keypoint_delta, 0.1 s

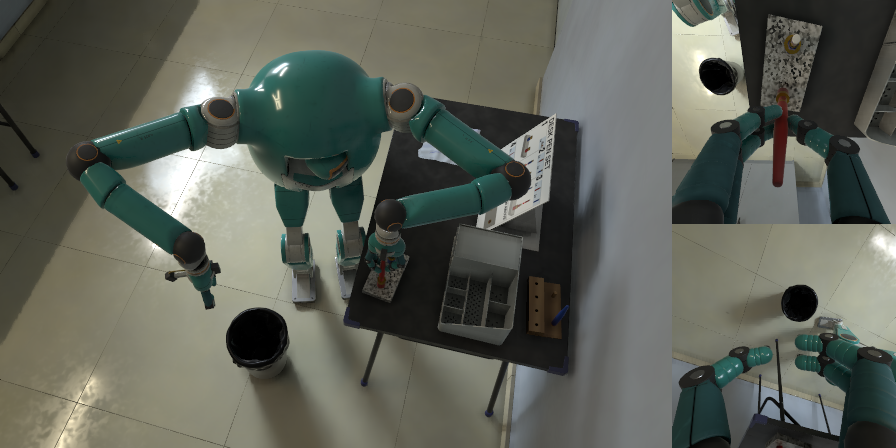R -356 1332 615, 0 100 0, -22 0 98, 21, tips 0 -20 129, 12 19 130, -12 18 130. L 91 1315 674, -2 100 -4, 96 1 -28, 5, tips 0 11 145, 12 -10 147, -12 -11 146. Base. Camera 2178, -2 85 52, 100 2 0

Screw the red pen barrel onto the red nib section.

R500500500t500500500i500500500m500500500 L501500496487500497507500511t500494497i500505498m500504498
